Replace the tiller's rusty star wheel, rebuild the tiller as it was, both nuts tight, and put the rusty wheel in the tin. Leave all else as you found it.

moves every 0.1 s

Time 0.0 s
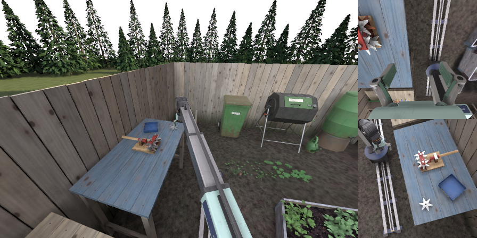C529 R503631453500600500597500475096e507580429

hold
B502500501
B507500504
B515500508
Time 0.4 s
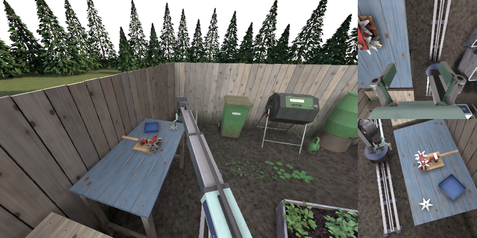C529 R503631453500600500597500475096e508580429

B523499512
B531499515
B538499519
B544498522
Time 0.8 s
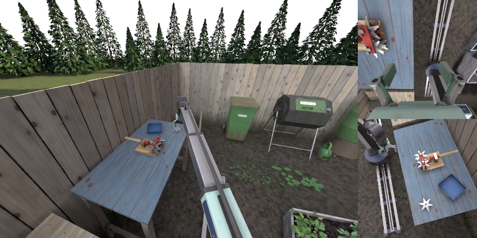C529 R503631453500600500597500475096e509580427

B550497525
B556496528
B561494531
B565492533
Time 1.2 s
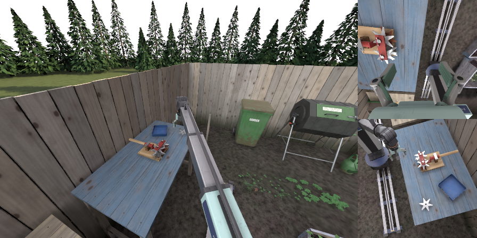C529 R503631453500600500597500475096e508580426

B568490534
B570488535
B572486536
B572484537
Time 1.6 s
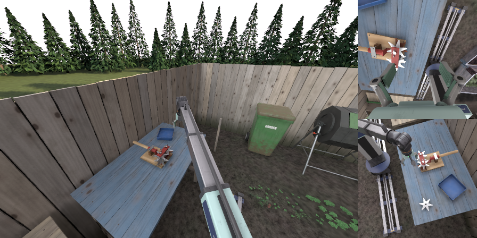C529 R503631453500600500597500475096e508580426

B572482537
B570481537
B568479536
B565478534
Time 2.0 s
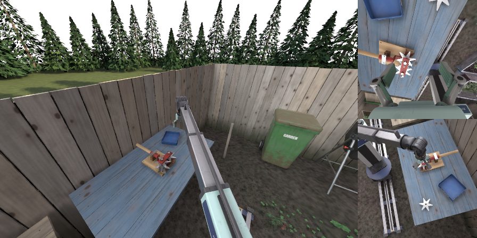C529 R503631453500600500597500475096e508580426

B562478532
B557478530
B551478528
B545479526
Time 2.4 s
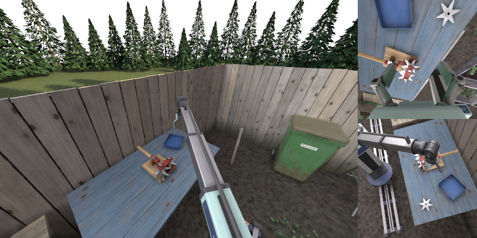C529 R503631453500600500597500475096e507580427

B539481523
B533484519
B527487515
B520489511
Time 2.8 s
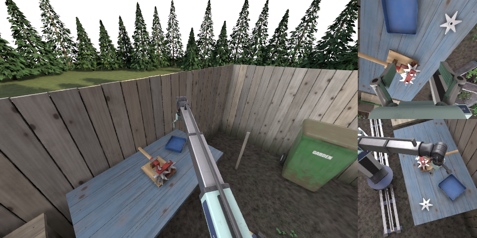C529 R503631453500600500597500475096e507580428

B513492508
B507496504
hold
hold
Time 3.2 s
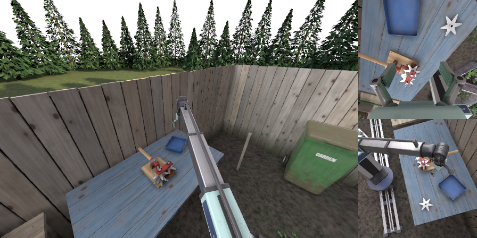C529 R503631453500600500597500475096e507580429

hold
hold
hold
hold
R496503477500491500500
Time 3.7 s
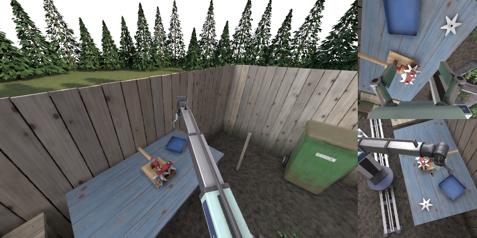C529 R503631453500600500597500476096e507580429

R491506455500483500500
R487509434500475500500
R486509426500472500500
R486510425500471500500
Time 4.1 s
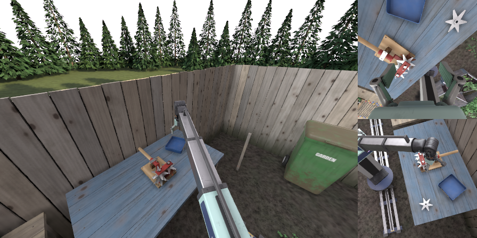C529 R499634434500600500600500500096e505583413

R485510424500471500500
R486510424500471500500
R485510424500471500500
R486510424499471500500
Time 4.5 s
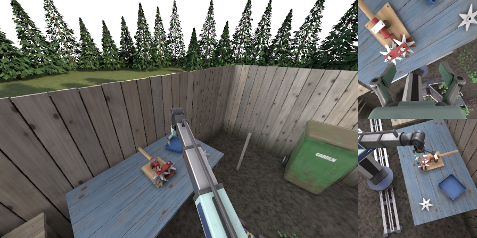C529 R494637411500600501595500531096e502586390

R485510424499471500500
R485511424499471500500
R485511424500471500500
R486510424500471500500
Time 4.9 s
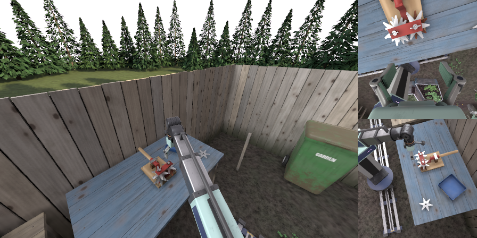C529 R490640387500600500581500559096e498590367

R487509428500472500500
R490507447499479500500
hold
R498502488
